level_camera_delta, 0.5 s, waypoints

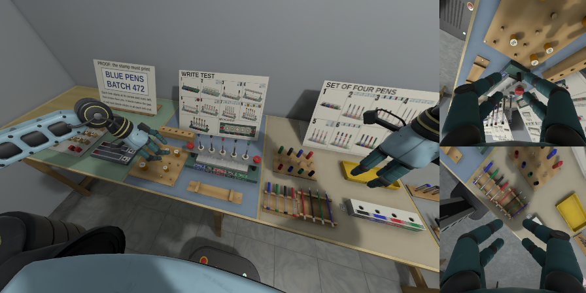R 357 306 178, 0 100 0, 82 0 57, 30, tips 19 -23 131, 19 23 131, -19 24 131, -19 -23 131. L -215 419 337, 45 88 17, -36 0 93, 34, tips 19 25 131, 19 -25 131, -19 -25 131, -19 25 131. Base. Head 15 50. Camera 564, 0 77 64, 100 0 0

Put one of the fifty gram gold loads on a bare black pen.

R500500500500500500501t500499501i500501500m500500500r500500500 L496608501502492497500t500501500i500500500m500500500r500500500 B500500500 E500500
